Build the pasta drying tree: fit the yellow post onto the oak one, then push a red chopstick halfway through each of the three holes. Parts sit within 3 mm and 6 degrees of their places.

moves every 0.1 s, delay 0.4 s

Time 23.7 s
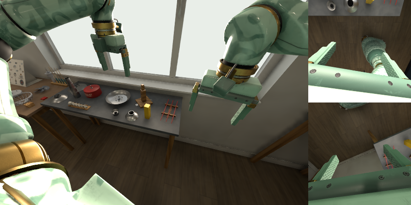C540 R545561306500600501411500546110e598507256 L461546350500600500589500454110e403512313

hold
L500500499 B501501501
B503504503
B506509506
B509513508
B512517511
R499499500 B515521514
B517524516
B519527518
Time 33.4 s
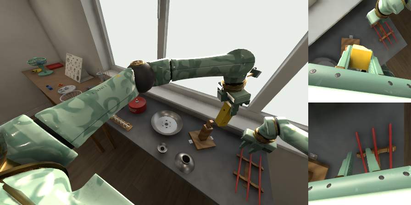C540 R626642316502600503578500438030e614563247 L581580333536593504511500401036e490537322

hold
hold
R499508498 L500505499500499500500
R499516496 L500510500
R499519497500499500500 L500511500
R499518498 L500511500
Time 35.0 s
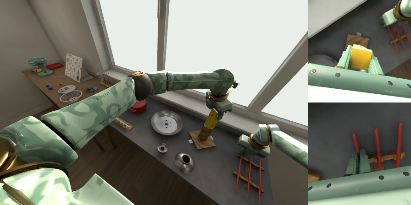C540 R626653315502600503579500438005e610569248 L578598340534594508519501402036e488546323

hold
hold
hold
R499498500 L499497500
R499487500 L495487499
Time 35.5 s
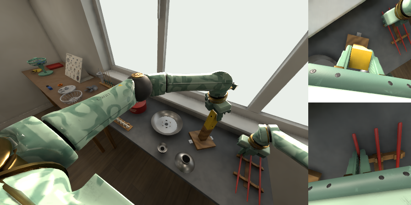C540 R626653315502600503579500438005e610569249 L578599340534594508519501402053e488547323

R498475498500498500500 L489474499500501500500e490482507
R491467490499491499500 L483464503500505499500
R482465481499482499500 L479461510500511498540
R472468475498474499500 L474469522500521496500
R465473473498468499500 L470480532500529494500
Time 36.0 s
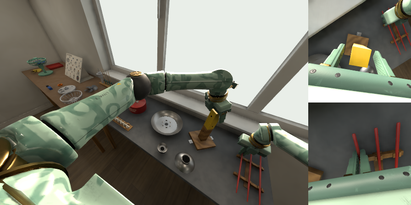C540 R626650315502600503579500439005e611568248 L577596339534594508519501402071e487546324

R460479475498465499500 L466494536500533492500
R457483478498464499500 L464504535499533491500
R454486482498464499500 L462512530498531492500
R452488486499465498500 L462516524498528493500
R450491490500465498500 L467516516498520494500
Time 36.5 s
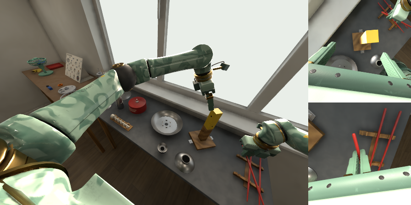C540 R612634304504600503597497478005e623556236 L563581350542591494483501401110e474541330

R448493493500465498500 L475513509498513496500
R447494498500466499500 L486507504499506498500
R446496502501467499500 L496502501
R445498507502468499500
R444500510502469499500
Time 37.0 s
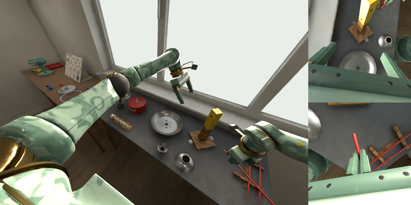C540 R587627296506600505590493543005e623549237 L544588363545584469439503421110e466550332

R444501514502470499500
R444502518502471500500
R444504522502473501500
R445505526503474501500
R447506530503476501500
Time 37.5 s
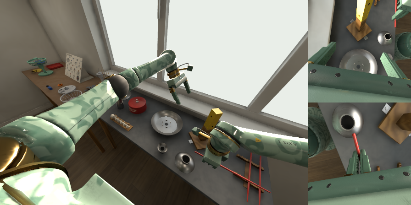C540 R557626299505599510548489587005e612548253 L542589363545583467437503423110e465552332

R450507532502478502500
R458507532502482502500e460514515
R468506529502487502500
R483505523502491501500
R494503517502494501500 L500499499
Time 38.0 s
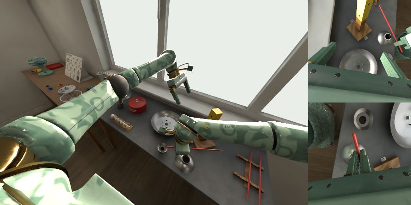C540 R527629313498599514501486599005e589550270 L542589363544583467437503423110e465552332

R500501509
R501500503
hold
hold
hold
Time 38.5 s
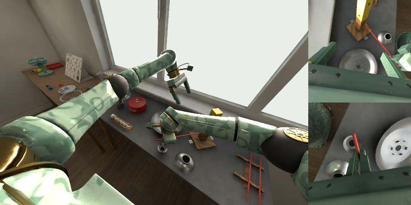C540 R515632326493599516481483597005e573555275 L542589363544583467437503423110e465552332

hold
R500500499
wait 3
R504501501500500499500
R507502503
R509502503500500499500
R510501502500500499500
R512500502
R514500503
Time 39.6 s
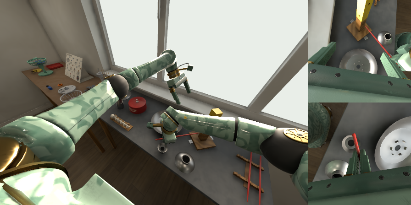C540 R516632326494599516481483597005e573555275 L542589363545583467437503423110e465552332

R518500503
R522499504
R526499504
R530499505
R534500506
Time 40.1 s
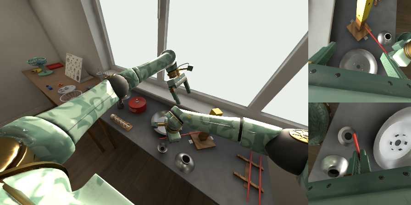C540 R522633328495599516481483597005e576555274 L542589363545583467437503423110e465552332

R537500506
R539500506
R538499506
R532499505
R523500504
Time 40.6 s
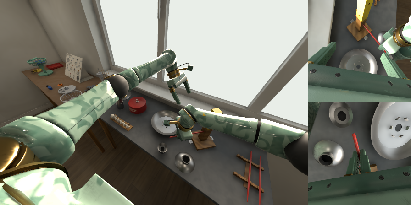C540 R537633331495599516481483597005e585554271 L542589363545583467437503423110e465552332

R512500502
hold
hold
R500499499
R500499499500500500525
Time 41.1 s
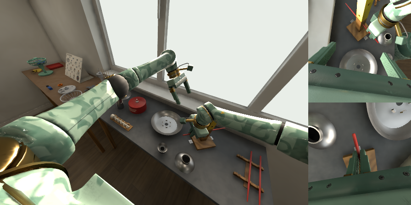C540 R555633334495599516481483597005e593554267 L542589363545583467437503423110e465552332

hold
hold
hold
R500498500
R498490498
R496481494
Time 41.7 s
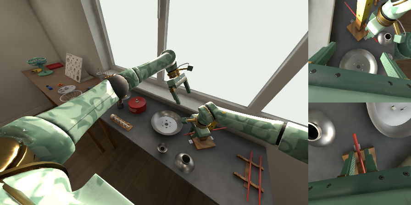C540 R556633334495599516481483597030e593554267 L542589363545583467437503423110e465552332

R494480487500503500500
R494485479499507500500
R501491466498515500500
R511496456498524499500
R521501453498530500500
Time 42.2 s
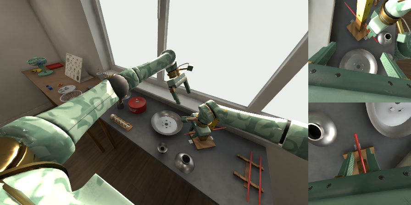C540 R556629333495599516481483597030e595551267 L542589363545583467437503423110e465552332

R528504456497533501500
R533506462497535501500
R537507468497536501500
R540507474497536501500
R542507479497536502500
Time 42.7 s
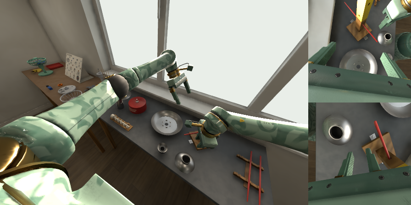C540 R559625315500599515515485598030e607546259 L542589363545583467437503423110e465552332

R543507485498536502500
R545507490499537502500
R545508495499536502500
R546507500499535502500
R547507504500535502500
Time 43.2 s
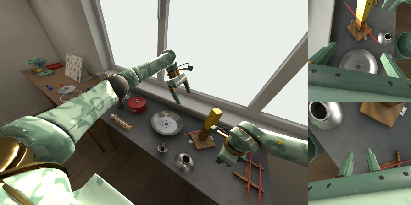C540 R579629299504600508573491568030e620549242 L542589363545583467437503423110e465552332

R548507507500535501500
R547508511500534501500
R546509515501533502500
R545511518501531501500
R540512519501528501500
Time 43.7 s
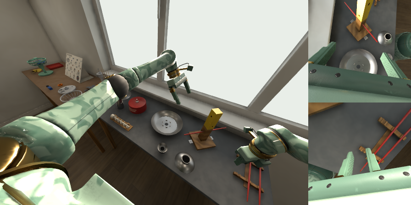C540 R605633297504600504600496506030e626553231 L542589363545583467437503423110e465552332

R529513517501520500500
R519513512501512499500
R509508507501506499500
hold
hold
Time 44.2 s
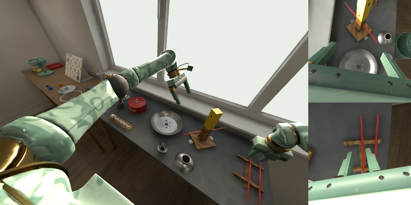C540 R630639305502600502585499447030e622559236 L542589363544583467437503423110e465552332

hold
hold
hold
hold
R499499500
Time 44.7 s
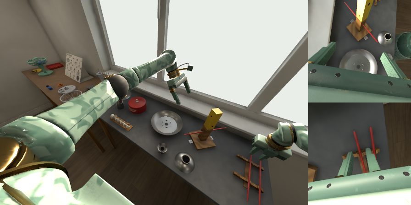C540 R635642308503600503578500438030e619562240 L542589363544583467437503423110e465552332

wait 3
R499508499
R499517499
R498520499
R499517500500499500500
R499515500
R499512500500500500470
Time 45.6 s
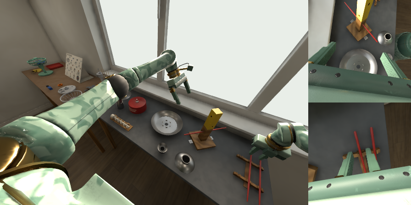C540 R635644308503600503578499438030e618563241 L542589363545583467437503423110e465552332

R500507499
hold
hold
R500497500
R500487500
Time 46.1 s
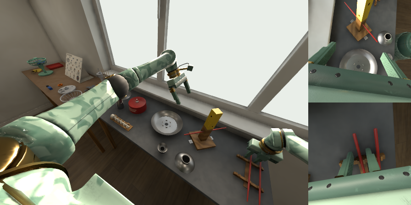C540 R634653308503600502579499438025e614568243 L542589363544583467437503423110e465552332

R498474498500502500500
R491465492497511500500
R483461486493521500500
R477466481490530501500
R473473477489536502500
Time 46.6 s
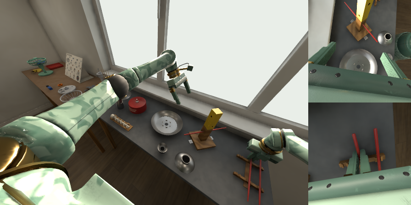C540 R634651308503600502579499438005e615567243 L542589363544583467437503423110e465552332

R471480475489538502500
R471482476489539502500
R471484476490539502500
R472486476491539502500
R472488475491539503500
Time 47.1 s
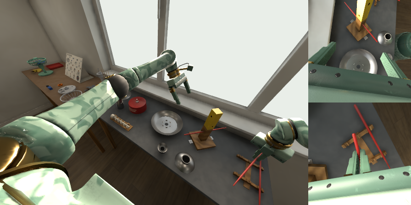C540 R625634301500600490546491412005e622557237 L542589363545583467437503423110e465552332

R472488476491539503500
R472488477491540504500
R472488477490540504500
R473488478490539504500
R474489480491538505500
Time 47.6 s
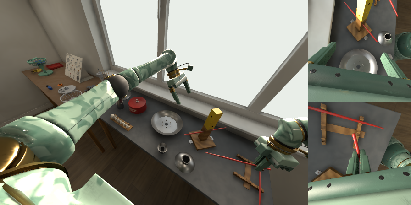C540 R610626288485597480476476406005e626556229 L542589363545583467437503423110e465552332

R476490484491534505500
R479491489492529505500
R484493498494521504500
R489495505496513503500
R494497505498506502500
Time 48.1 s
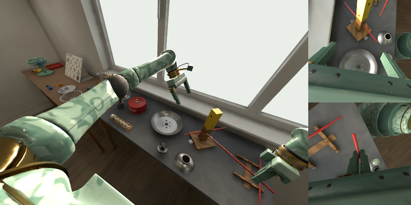C540 R595619276464592483423461450005e629560215 L542589363545583467437503423110e465552332

R498499502
R500500500
hold
hold
hold
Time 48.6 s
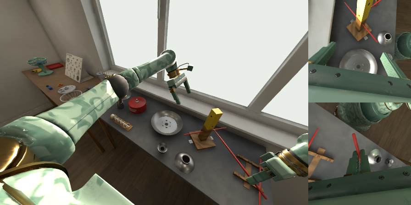C540 R588616275454588489414452483005e629562211 L542589363544583467437503423110e465552332

R499500503
R497500507
R496500509501500499500
R497500510
R497500511
R497500513
R497500517
